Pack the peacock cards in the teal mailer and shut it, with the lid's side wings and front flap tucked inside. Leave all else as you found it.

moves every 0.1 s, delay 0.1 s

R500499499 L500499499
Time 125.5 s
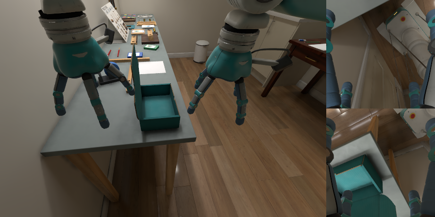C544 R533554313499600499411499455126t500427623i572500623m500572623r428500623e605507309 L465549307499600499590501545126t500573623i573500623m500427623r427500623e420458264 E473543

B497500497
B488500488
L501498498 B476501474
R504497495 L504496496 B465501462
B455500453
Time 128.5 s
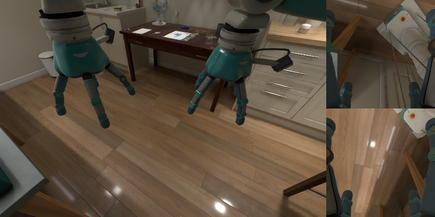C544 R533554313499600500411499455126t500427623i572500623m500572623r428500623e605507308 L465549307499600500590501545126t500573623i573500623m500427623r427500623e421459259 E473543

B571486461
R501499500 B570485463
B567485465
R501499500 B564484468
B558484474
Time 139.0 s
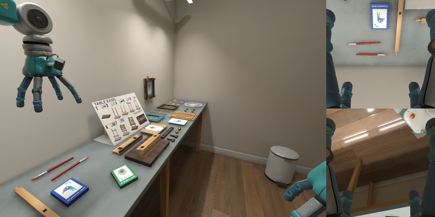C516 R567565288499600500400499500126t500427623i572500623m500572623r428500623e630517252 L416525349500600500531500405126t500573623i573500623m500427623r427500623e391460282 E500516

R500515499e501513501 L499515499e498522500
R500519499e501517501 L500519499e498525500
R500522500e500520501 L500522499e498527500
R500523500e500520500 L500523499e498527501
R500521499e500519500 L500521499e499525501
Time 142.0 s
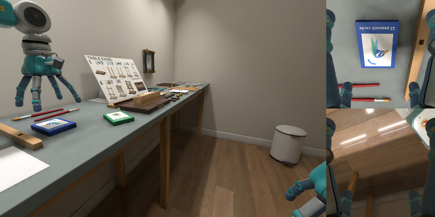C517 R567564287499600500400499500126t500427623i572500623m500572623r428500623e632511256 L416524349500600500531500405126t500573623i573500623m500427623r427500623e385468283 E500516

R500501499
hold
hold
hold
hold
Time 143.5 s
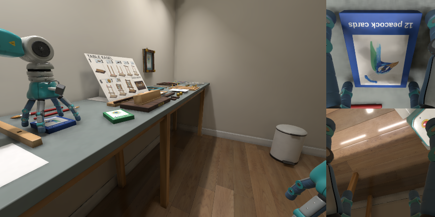C517 R567564287499600500400499500126t500427623i572500623m500572623r428500623e633511256 L410543354501600500531500405126t500570623i570500623m500430623r430500623e387479286 E500516

L500503500t500490500i489500500m500511500r511500500
Lt500498501i498500501m500502501r502500501
Lt500497502i491500503m500509503r510500503
Lt500492503i483500503m500517503r517500503
R499497501t500503500i497500500m500497500r503500500 L500498499t500490503i481500503m500519503r520500503
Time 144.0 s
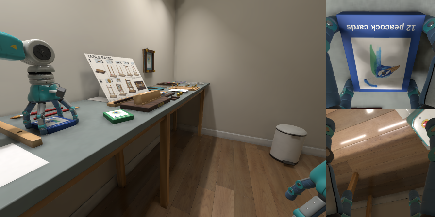C516 R567564287499600500400499500126t500427623i572500623m500572623r428500623e633511256 L410544354500600500531500405114t500564624i563500624m500437624r436500623e387480286 E500516

R496487510501497501500t500508503i488500504m500488504r512500504 L500486499t500489502i483500502m500517502
R493476520501494502500t500503500i497500500m500497500r503500500 L502472499
R491467527501491503500t500503499i497500499m500497499r503500499 L511463497500498500500
R490462532502490504500t500505498i496500498m500496498r504500498 L523463494500497500500
R490461534502490504500t500505501i497500501m500497501r503500501 L535472491500495500500
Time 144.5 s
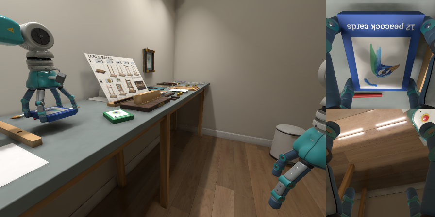C516 R563553297495600501401496489119t500433624i566500624m500566624r434500624e631507262 L414532353501600500533500406112t500563624i562500624m500438624r438500624e387475286 E500516

R489461534501490504500t500513502i481500502m500481502r519500502 L543483488500493500500
R489461534502490504500t500504499i497500499m500497499r503500499 L547489488500493500500
R489460533502490504500t500507499i494500498m500494498r506500498 L548490488500493500500
R489460533502490504500t500505499i497500498m500497498r503500498 L548490488500493500500
R489461533502490503500t500507500 L547490488499493499500
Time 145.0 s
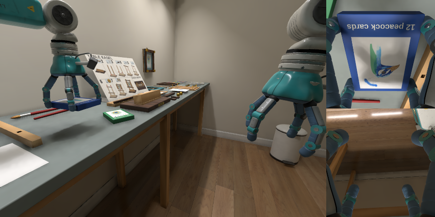C517 R557532316487599503405489470097t500444624i555500624m500555624r445500624e623498275 L438524347500600500544500410112t500563624i562500624m500438624r438500624e393471289 E500516

R489461534502489503500t500507500i496500500m500496500r504500500e482473521 L547490488499493499500
R490461534502489504500t500508500i492500500m500492500r508500500e481470520 L547490488500493500500
R490460534502490504500t500507500i490500500m500490500r510500500 L548489487500493500500
R490461533502490504500t500506500i489500500m500489500r511500500 L547490487500494500500
R489461533502490504500t500505500i494500500m500494500r506500500 L547490488500494499500i483501502m499517502r518501502
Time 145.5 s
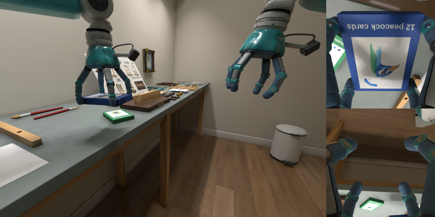C517 R551510336480598502414484451076t500455624i545500623m500545623r455500623e612484286 L464519341500600500556500417112t500563624i562500624m500438624r438500624e406468295 E500516

R489461533502490504500t500508500i492500500m500493500r508500500e472467515 L547490488500493499500i483501502m499517502r518501502
R489460533502490504500t500510500i495500500r505500500e468465513 L547490488500493500500t500491502i483501502m499517502r518501502
R490460533503490503500i491500500m500491500r509500500e461468513 L546490488500493500500i483501502m499517502r518501502
R491466529502491503500t500506500i494500500m500494500r506500500e459471510 L540491490500494500500i483502502m499517502r518502502e520497502
R493473523502493502500t500505500i494500500m500494500r506500500 L531493492500495500500i483502502m499517502r518502502
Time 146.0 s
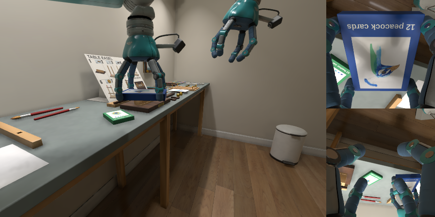C516 R545490354473596501427480435055t500467624i535500624m500535624r465500624e594468295 L490515335500600500566500425112t500563625i562500624m500438624r438500624e426466298 E500516

R496483513t500504499i495500499m500495499r505500499 L519494495i483502502m499517502r518502502
R500493503t500511496i485500495m500485495r515500495 Li483502502m499517502r518502502
R501498500500500501500t500501500i498500500m500498500r502500500 Li483502502m499517502r518502502
R500499500m500501501 Li483502502m499517502r518502502
Li483502502m499517502r518502502
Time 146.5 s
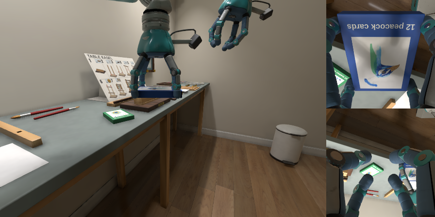C517 R544484359470596501431479431037t500474622i525500622m500525622r475500622e583460296 L497514333500600500569500427112t500563625i562500624m500438624r438500624e433465298 E500516

L500498499i483502502m499517502r518502502
Li483502502m499517502r518502502
R500498498 Lt500491501i483502502m499517502r518502502
R501497498 Li483503502m499517502r518503502
R501497498 L500497499i483503502m499517502r518503502
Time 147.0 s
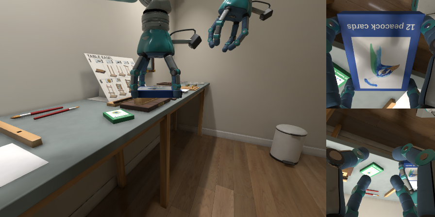C517 R544484359470596501431479431043t500472623i528500623m500528623r472500623e583460296 L497514333500600500569500427112t500563625i562500624m500438624r438500624e433465298 E500516

Li483503502m499517502r519503502
Li483503502m499517502r519503502
Li483503502m499517502r519503502
Li483503502m499517502r519503502 B497500502
Li483503502m499517502r519503502 B488500507
L500498498i483503502m499517502r519503502 B475500516
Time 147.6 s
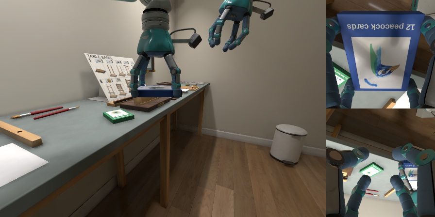C517 R544484359470596501431479431043t500472623i528500623m500528623r472500623e583460296 L497513333500600500569500427112t500563624i562500624m500438624r438500624e433464298 E500516

Li483503502m499517502r519503502 B463500524
R499497496 Li483503502m499517502r519503502 B452500531
Li483503502m499517502r519503502 B445500538
R499498498 L499498498i483503502m498516502r519503502 B441500543
R499498499 Li483503502m498516502r519503502 B439501547
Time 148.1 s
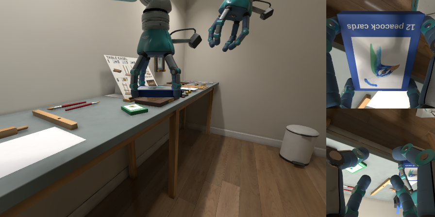C517 R543484359470596501431479431043t500472623i528500623m500528623r472500623e584460296 L497513333500600500569500427112t500563624i562500624m500438624r438500624e433464298 E500516

Li483503502m498516502r519503502 B441502548
Li483503502m498516502r519503502 B446502550
Li484504502m498516502r519503502 B453502551
Li484504502m498516502r519504502 B463503547
Lt500490502i484504502m498516502r519504502 B476504542
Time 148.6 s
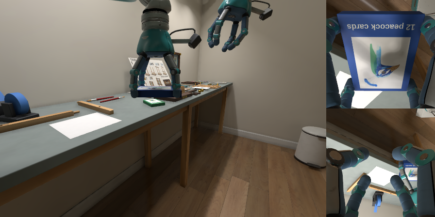C516 R543484359470596501431479431043t500472623i528500623m500528623r472500623e583460297 L496513334500600500568500427112t500563624i562500624m500438624r438500624e433465299 E500516

Li483504502m498516502r519504502 B489505537
Li483504502m498516502r519504502 B493505531
Li483504502m498516502r519504502 B488506532
Li484504502m498516502r519504502 B480506545
Li484504502m498516502r519504502 B472505567
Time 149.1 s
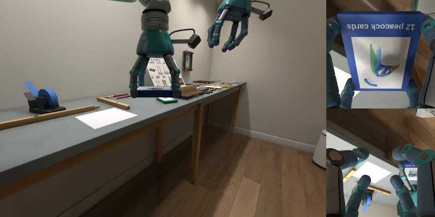C517 R543484359470596500431479431043t500472623i528500623m500528623r472500623e583460295 L496514334500600499569499427112t500563625i562500624m500438624r438500624e433464297 E500516

L497498499500499500500i484504502m498516502r519504502 B467504584
R498499500 Li483504502m498516502r519504502 B464505591
R500499501 Li483504502m498516502r519504502 B463507593
Li484504502m498516502r519504502 B464509590
Li484504502m498516502r519504502 B468511582
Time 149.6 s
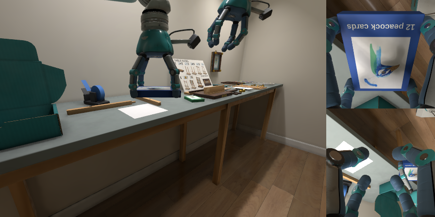C516 R543484359470595501431479431043t500472623i528500623m500528623r472500623e583460297 L496513334500600500569500428112t500563625i562500624m500438624r438500624e433465299 E500516

Li484504502m498516502r520504502 B474513572
Li484504502m498516502r520504502 B481515559
R501500500 Li484504502m498516502r520504502 B490517544
Li484504502m498516502r519504502 B498518536
Li484504502m498516502r519504502 B507520527
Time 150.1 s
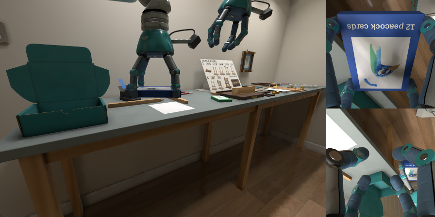C516 R543484359470595501431479431043t500472623i528500623m500528623r472500623e583460297 L496513334500600500569500428112t500563625i562500624m500438624r438500624e433465299 E500516

L501500501i484504502m498516502r520504502 B514522523
R502499501 Li484504502m498516502r520504502 B520523523
L501499500i484504502m498516502r520504502 B526524531
R499499500 Li484504502m498515502r520504502 B530526540
Li484504502m498515502r520504502 B532528546
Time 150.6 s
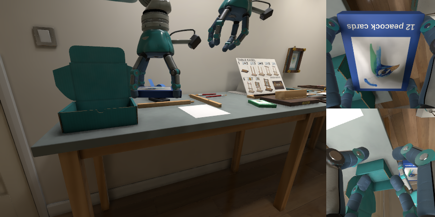C516 R544483359470595501431479431043t500472623i528500623m500528623r472500623e583461297 L496513334500600500569500428112t500563625i562500624m500438624r438500624e433465299 E500516

R499499500 Li484504502m498515502r520504502 B534530549
Li484504502m498516502r520504502 B534532547
L499499500i484504502m498516502r520504502 B533535543
Li484504502m498515502r520504502 B529537535
Li484505502m498515502r520505502 B523539526
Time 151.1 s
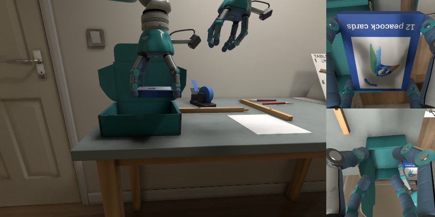C517 R543484359470596501431479431043t500472623i528500623m500528623r472500623e583460296 L496514334500600500569500428112t500563625i562500624m500438624r438500624e433465298 E500516

Li484505502m498515502r520505502 B517541514
L501497497i484505502m498515502r520505502 B511543500
R501497497 Li484505502m498515502r520505502 B504544487
L501497498i484505502m498515502r520505502
Li484505502m498515502r520505502
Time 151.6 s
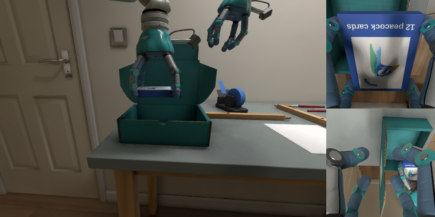C517 R543484359471596500431479431043t500472623i528500623m500528623r472500623e584460296 L496514334501600499569499428112t500563625i562500624m500438624r438500624e433464298 E500516

Li484505502m498515502r520505502
R494500501 Li484505502m498515502r520505502
Li484505502m498515502r520505502
Li484505502m498515502r520505502
Li484505502m498515502r520505502
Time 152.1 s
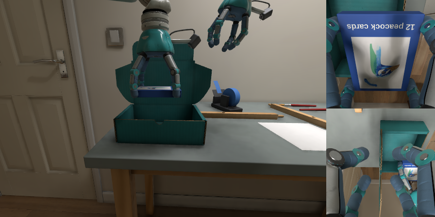C517 R543484359470596501431479431043t500472623i528500623m500528623r472500623e583460296 L496513334500600500569500428112t500563625i562500624m500438624r438500624e433464298 E500516

Li484505502m498515502r520505502
Li484505502m498515502r520505502
L500499499i484505502m498515502r520505502 B500500501
L501505506500501500500i484505502m498515502r520505502
R497498498 L500513516i484505502m498515502r520505502
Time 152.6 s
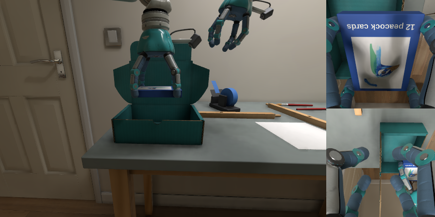C517 R544484359470595501431479431043t500472623i528500623m500528623r472500623e584460296 L497514333500600500569500427112t500563625i562500624m500438624r438500624e433465298 E500516

L505518520500502500500i484505502m498515502r520505502
L505521521501502500500i484505502m498515502r520505502
R501498498 L503526513501502500500i484505502m498515502r520505502
L502531506i484505502m498515502r520505502
R501499499 L501534502i484505502m498515502r520505502
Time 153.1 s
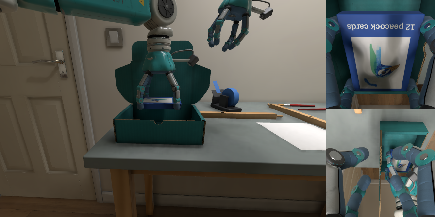C517 R543484359470596501431479431043t500472623i528500623m500528623r472500623e583460296 L498525343500600500567500425112t500563625i562500624m500438624r438500624e441471299 E500516

L500535500i484505502m498515502r520505502
L500527499i484505502m498515502r520505502
L500518499t500492501i487503502m499512502r516503502
R499498499 L499509499t500497501i495502501m499504501r506502501
L499503499t500501500i501500500m500499500r499500500
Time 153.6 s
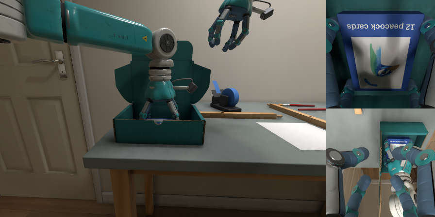C517 R544484359470596501431479431043t500472623i528500623m500528623r472500623e584460296 L498541344500600500566500425112t500563625i562500624m500438624r438500624e442480298 E500516

Lt500502500i502500500m500498500r498500500
L500499499t500503500i503500500m500497500r497500500
Lt500504500i504500500m500496500r497500500
Lt500506499i507500500m500494500r494500500
Li505500500
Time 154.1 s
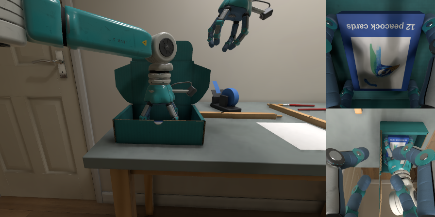C517 R543484359470596501431479431043t500472623i528500623m500528623r472500623e583460296 L498543344500600500566500425120t500567624i566500624m500434624r434500624e442481298 E500516

L500497499i503500499m500497499
R499500499 L500485499r499500500
R498501499 L500470499t500497499i498500499m500502499r502500499
R497502498 L497458499t500488500i490500500m500510500r511500500
R496502499500501500500 L492451499500500499500t500488500i488500500m500512500
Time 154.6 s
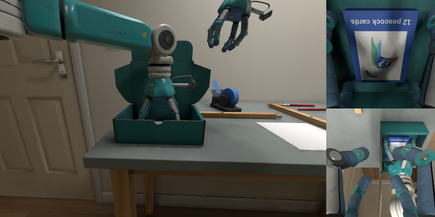C517 R543484359470596501431479431043t500472623i528500623m500528623r472500623e583461296 L498537344500600500566500425126t500571623i571500623m500430623r429500624e441478299 E500516

R496503499 L480453499500500496500t500490500i489500500m500511500r510500500
R495504499 L466458498499500494500t500493499i490500499m500511499r510500499
R494504499 L458463498499500493500t500495500i489500500m500511500r510500500
R494504499500501500500 L456465498500500492500t500495500i489500500m500512500r510500500
R495504499 L456466498499500492500t500495500i488500500m500512500r511500500
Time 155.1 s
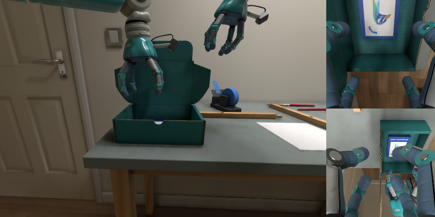C517 R540487359470596501430479432043t500472623i528500623m500528623r472500623e583463297 L485513343508600500566494425095t500555623i554500623m500447623r446500623e424466298 E500516

R494505499501501500500 L457465499499500492500t500493500i488500500m500512500r511500500
R495505499 L459466504499500492500t500492500i488500500m500512500r511500500
R496504499 L464469512499500493500t500491500i488500500m500512500r512500500
R496503499500501500500 L480478524500500494500t500492500i489500500m500511500r512500500
R496503499 L496487535500500496500t500489500i495500500m500505500r506500500
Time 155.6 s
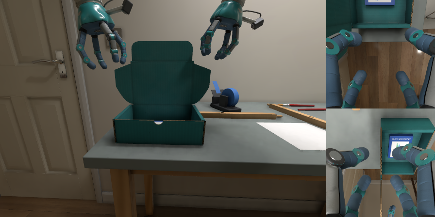C516 R538490359470595502429479432043t500472623i528500623m500528623r472500623e583465297 L462495346524597498565483426068t500545623i537500623m500464623r461500624e405461293 E500516

R497502499 L504494535500500498500t500488500i495500500m500504500r506500500
R498501499 L506497531500500498500t500491500i499500500m500501500r502500500
R498500498 L504497522t500498499i492500498m500508498r509500498
Lt500497500i499500500m500501500r502500500
R500498499 Lt500496499i496500499m500504499r505500499
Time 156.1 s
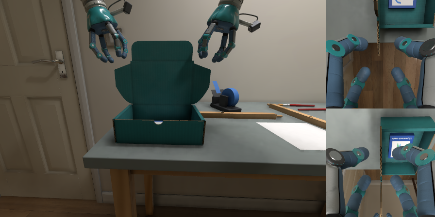C517 R536492359470596502429479433043t500472623i528500623m500528623r472500623e582466297 L463492363529596498563479425047t500532623i529500623m500471623r470500623e425459297 E500516

Lt500492498i492500497m500508497r509500497
L500499500t500498500i501500500m500498500r499500500
Lt500501501m500496501r496500501
hold
R499501499t500503499i496500499m500497499r504500499 L500502498t500499500i499500500m500501500r501500500
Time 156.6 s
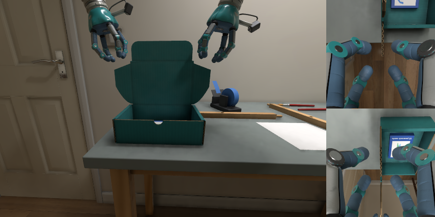C517 R536492359470596502429479433043t500472623i528500623m500528623r472500623e582466297 L463492363529596498563479425040t500528623i526500622m500474622r474500622e427459297 E500516

R497508498t500507498i491500497m500491497r509500497 L503510497t500494498i491500497m500510497r511500497
R494516498t500507500i493500500m500493500r507500500 L505518497t500494500i495500500m500505500r506500500
R493521499t500506500i495500500m500495500r505500500 L506522498t500493501i495500501m500505501r505500501
R494520499t500508497i488500496m500488496r512500496 L506520498t500494498i492500498m500508498r508500497
R496514500t500504501i496500501m500497501r504500501 L505514498t500499500i500500501m500500501r501500500
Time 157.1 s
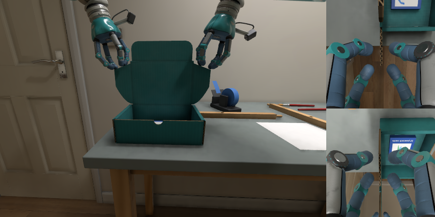C517 R533498359470596502429479433030t500479623i522500623m500522622r478500623e583470298 L465499363529596498563479426031t500522623i522500622m500478622r479500623e423463298 E500516

R497507499t500503501m500498501 L503507499t500496501i497500501m500503501r503500501
Rt500501502i500500503m500500503r500500503 Lt500499502
Rt500504500i496500501m500497501r504500501 Lt500496501i497500501m500503501r503500501
Rt500505500i495500500m500496500r505500500 Lt500495500i495500500m500505500r505500500
Rt500505500i494500500m500494500r506500500 Lt500494500i495500500m500505500r505500500
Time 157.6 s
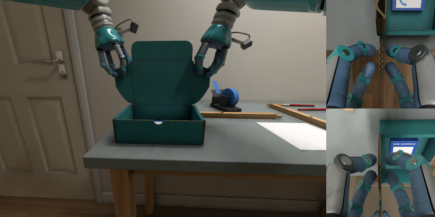C517 R532503359470596502429479433019t500484623i516500624m500517623r484500624e583473298 L466504362529596498563479426022t500518623i518500623m500482623r483500623e422466298 E500516

Rt500505500i494500499m500495500r506500499 Lt500494500i495500500m500506500r505500500
Rt500505500i494500500m500495500r506500500 Lt500494500i495500500m500506500r505500500
Rt500505500i494500500m500494500r506500500 Lt500494500i495500500m500506500r506500500
R500499498500504500500t500500499i499500500m500494500r501500500 L500499497501496500500t500494500i494500500m500506500r506500500
R499499495501511500500t500508495i488500493m500489494r512500493 L501499495501489500500t500500499i496500499m500501499
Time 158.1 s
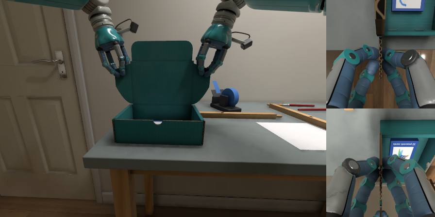C517 R532503359470595502429479433007t500490624i510500624m500511624r490500624e583473298 L466504362529596498563479426007t500510624i511500624m500489624r490500624e422466298 E500516

R498500493502517500500t500519487i474500480m500475481r526500480 L501499493501483499500t500487492i483500489m500519488r517500489
R498499492502518500500t500527479i464500467m500466467r536500467 L501499492501482499500t500477483i470500476m500532474r530500475
R498498492502518500500t500527478i464500465m500465465r536500465e513502497 L501499491501482499500t500471476i464500465m500538462r536500463
R498498492502519501500i465500467m500465466r535500466e513499497 L501498491502481499500t500473477i466500467m500537464r534500466
R498499492502519501500t500526479e511502497 L502498491502481499500t500473478i466500468
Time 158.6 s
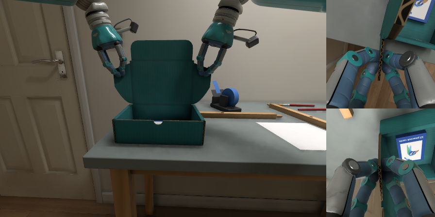C517 R532503356473595513413481455002t500493622i507500622m500508623r493500622e590476296 L467504359529595509582480446002t500507623i507500622m500492623r494500623e411466296 E500516

R497500492503519501500 L503499491502481499500m500536465
R496500491504519501500 L503500490503481498500
R496500490505519501500 L503500490504482497500
R495500490505519501500 L504499490504482497500
R495500491505518502500 L504500490504481498500
